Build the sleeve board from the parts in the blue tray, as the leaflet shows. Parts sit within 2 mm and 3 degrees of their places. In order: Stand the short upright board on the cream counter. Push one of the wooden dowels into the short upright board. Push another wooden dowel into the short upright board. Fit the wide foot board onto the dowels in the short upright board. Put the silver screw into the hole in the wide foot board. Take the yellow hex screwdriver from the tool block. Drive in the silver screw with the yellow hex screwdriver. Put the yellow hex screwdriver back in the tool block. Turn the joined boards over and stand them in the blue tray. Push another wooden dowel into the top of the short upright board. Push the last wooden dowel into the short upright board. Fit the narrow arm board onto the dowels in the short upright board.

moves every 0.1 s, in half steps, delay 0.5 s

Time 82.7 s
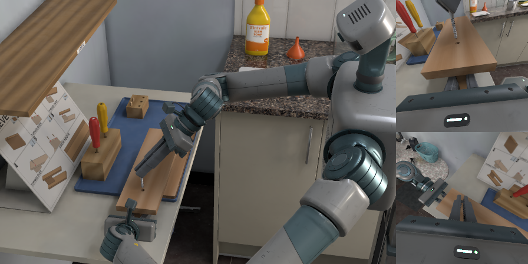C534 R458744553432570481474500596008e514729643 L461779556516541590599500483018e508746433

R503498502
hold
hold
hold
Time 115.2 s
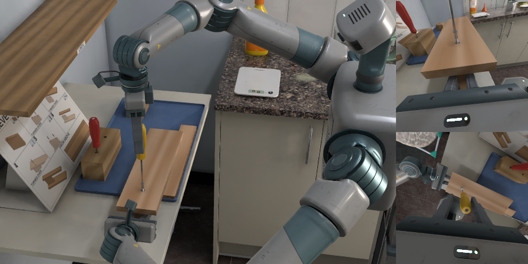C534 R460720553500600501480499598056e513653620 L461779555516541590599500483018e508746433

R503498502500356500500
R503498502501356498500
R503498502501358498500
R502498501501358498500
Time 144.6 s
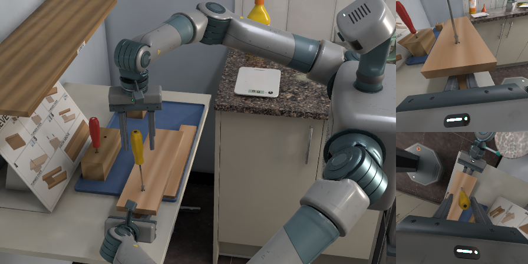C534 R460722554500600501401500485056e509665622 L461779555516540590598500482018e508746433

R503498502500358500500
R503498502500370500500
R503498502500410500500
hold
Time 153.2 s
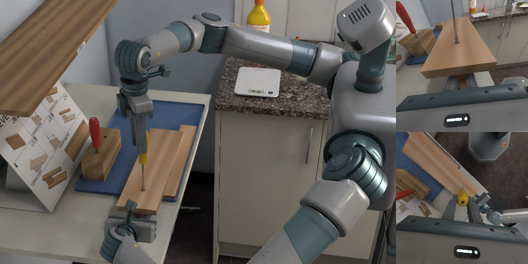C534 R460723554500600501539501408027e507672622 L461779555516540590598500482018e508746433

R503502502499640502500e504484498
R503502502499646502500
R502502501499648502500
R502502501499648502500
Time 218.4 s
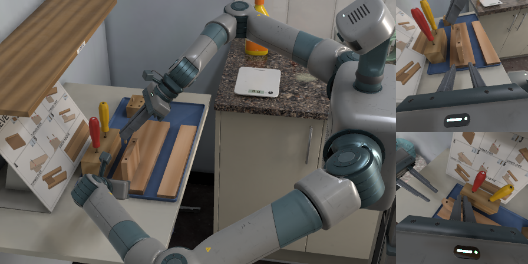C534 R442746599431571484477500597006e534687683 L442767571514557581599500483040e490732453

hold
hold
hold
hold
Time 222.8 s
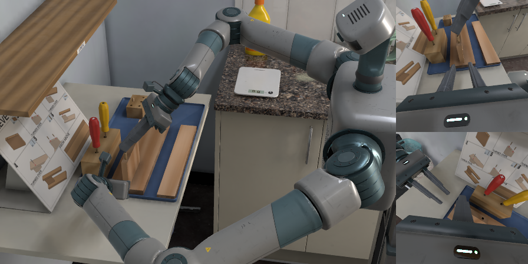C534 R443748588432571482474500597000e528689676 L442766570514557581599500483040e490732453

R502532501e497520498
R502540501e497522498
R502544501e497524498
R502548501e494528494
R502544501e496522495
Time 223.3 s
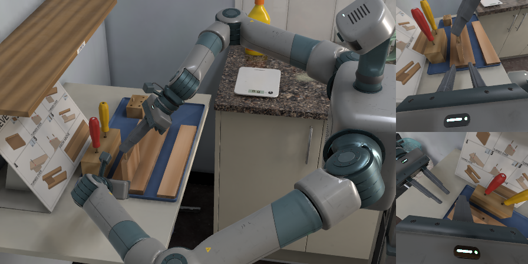C534 R443749588432571482474500597000e527691676 L442766570514557581599500483040e490732453

hold
R503538502
hold
hold
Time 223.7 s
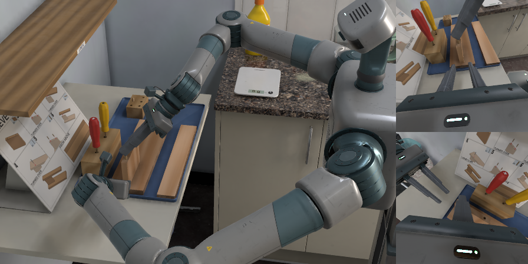C534 R443752588430569482474500597000e527693676 L443766570514557581599500483040e490732453

hold
R503538502502500492500
R503530502
R502512504
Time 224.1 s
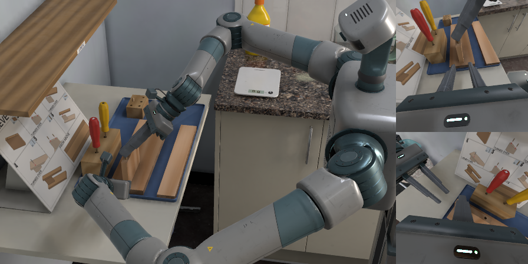C534 R443753588429568481474500597000e528694676 L443766570514557581599500483040e490732454

R503494515
R503480539501504494500
R499474572e534476536
R501476600501508498500e550480553
R502490622500508500510e563490563
R500500634500510500508e567498563
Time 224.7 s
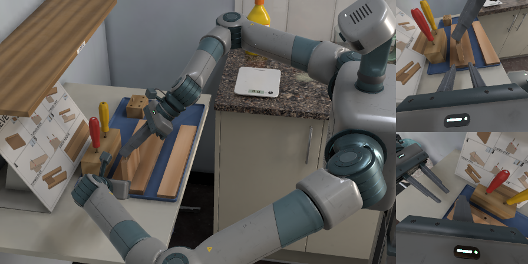C534 R443753588430569481474500597000e527694676 L442767570514557581599500483040e490732454

R497504640500510500505e572504563
R495504641500510500500e572504559
R497504640500510500507e569504552
R499502639500510500500e564502545
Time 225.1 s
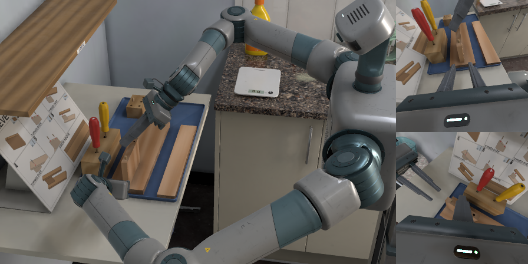C534 R442750600431571484477500597003e532691681 L442766570514557581599500483040e490732453

R499500639500510500500e563504542
R498500638500510500500e561504538
R497500640500510500500e554502530
R497502640502510501500e549502527
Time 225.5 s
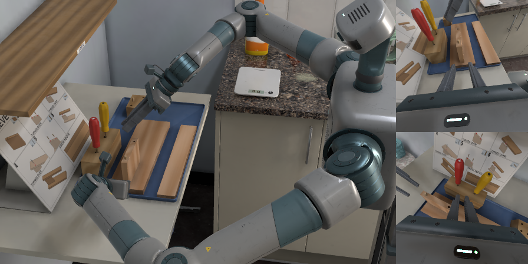C534 R441751623430571487482500598021e544691692 L442766571514557581599500483040e490732453

R497506640502510501500e547504523
R496508637502510501500e539506521
R498518638500510500500e530514516
R499524636500510500500e523512512
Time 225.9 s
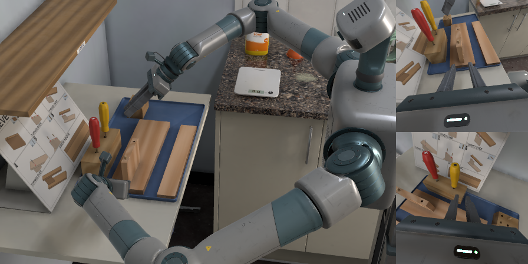C534 R441751645430571491488500599021e555691700 L442766571514557581599500483040e490732453

R499530632500510500500
R498534617502508501500
R499536597502508501500
R499538572
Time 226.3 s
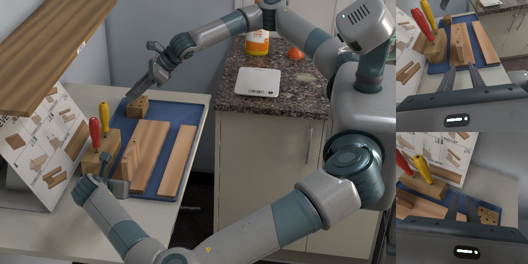C534 R439753668429571495493500600021e564691704 L442766571514557581599500483040e490732453

R500530547
hold
hold
hold
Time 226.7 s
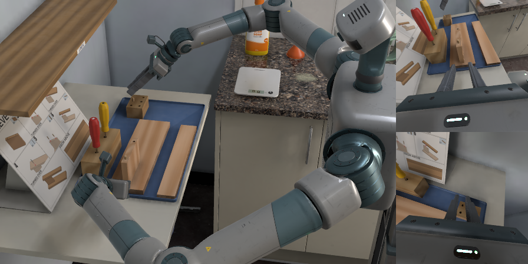C534 R439757687429571498497500600021e569693707 L442767571514557581599500483040e490732453

hold
hold
hold
R500498496
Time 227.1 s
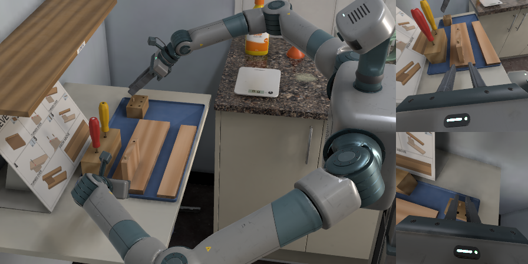C534 R438763698429571500500500600021e569696707 L442766571514557581599500483040e490732453

R501498494
hold
hold
hold
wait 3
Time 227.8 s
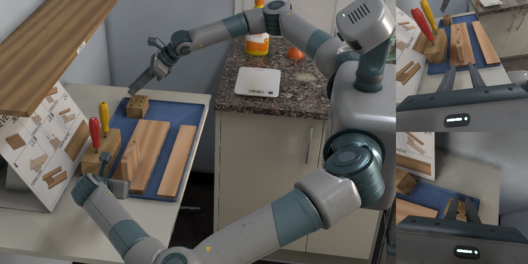C534 R438763697429571500500500600021e569696707 L442766571514557581599500483040e490732453

R502504497
R500514496
R500526496
R500532496
R501530498
R503524499
R503514499
hold
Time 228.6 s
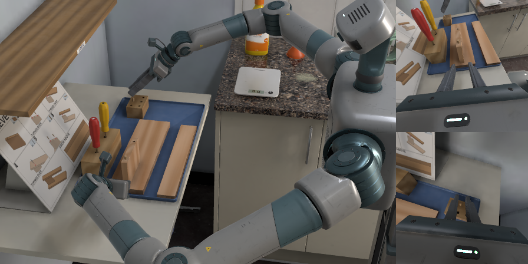C534 R438764697429571500500500600021e569697707 L442766571514557581599500483040e490732453

R502500497
R502498497500500500479
hold
hold
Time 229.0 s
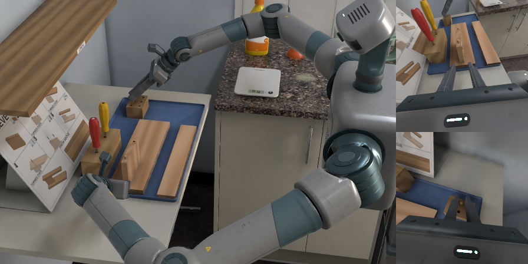C534 R438770697429571500500500600021e568699706 L442766571514557581599500483040e490732453

hold
hold
hold
R501480498
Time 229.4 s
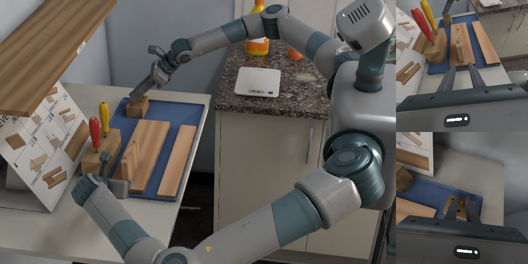C534 R438771697429571500500500600012e568700706 L442766571514557581599500483040e490732453

R502462497e494482499
R503440488e498474499
R505428475e498466499
R507420453500496500500
R508420431500494500500
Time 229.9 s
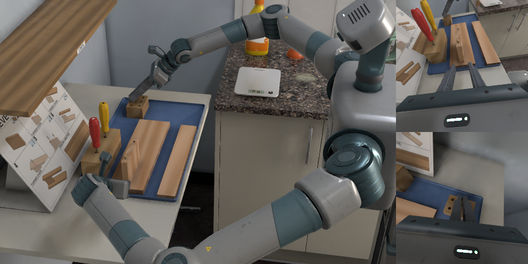C534 R438771697429571500500500600006e568700706 L442766571514557581599500483040e490732453

R511426407500492500500
R511434391500490500500
R512452377500488500500
R514470371500488500500e469486486
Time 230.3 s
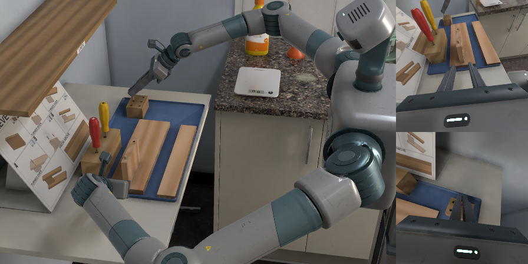C534 R438763696429571500500500600006e569696707 L442766571514557581599500483040e490732453

R515484365500488500500e465490484
R516490363500488500500e460490481
R517496361498488499500e455496478
R515496360500488500500e450498475
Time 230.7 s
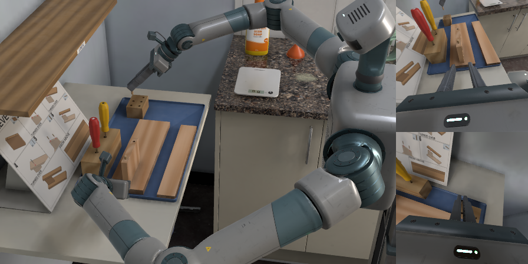C534 R439751683429570497496500600006e569691707 L442766571514557581599500483040e490732453

R515496360500488500500e442494468
R515494360500488500500
R516490363500488500500
R516488363498488499500
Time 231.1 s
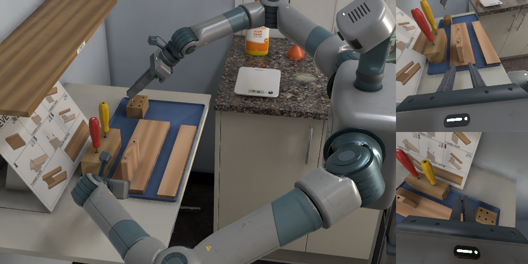C534 R442748662430571493489499599006e565689705 L442767571514557581599500483040e490732453

R514492374497488501500e438496459
R513500387499488502500
R511510414
R509518438500494500500
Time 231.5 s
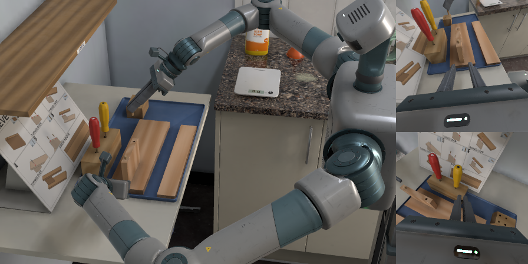C534 R444747639430571488483499599006e557688700 L442767571514557581599500483040e490732453

R507516465
hold
R503502495
hold
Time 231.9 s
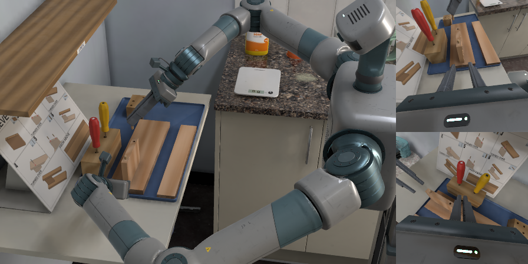C534 R446746618431570483477500597006e547687694 L442766571514557581599500483040e490732453

hold
R503498499
hold
R503498502
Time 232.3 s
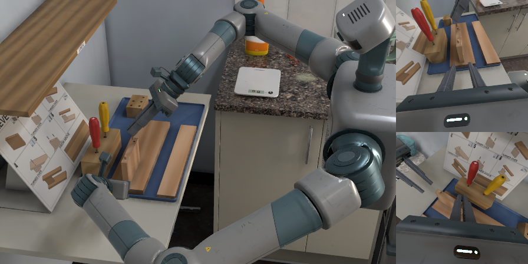C534 R447749610432571482474500597006e543689691 L442767571514557581599500483040e490732453

hold
hold
hold
hold
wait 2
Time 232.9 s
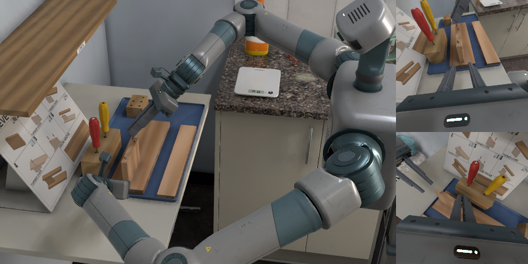C534 R447749610432571482474500597006e543689691 L442766571514557581599500483040e490732453

hold
R503502499
R503506499
R503512499498500499500
R503514502
R503514502
R503512499
R503510499
R503508499
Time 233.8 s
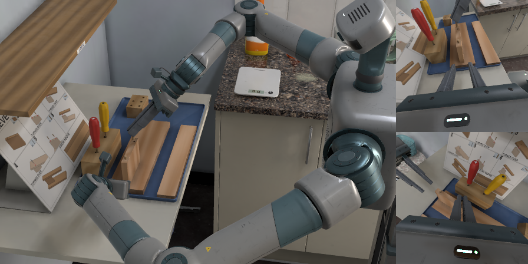C534 R447750610432571482474500597006e543690691 L442766571514557581599500483040e490732453

hold
hold
hold
R501504498499500497510
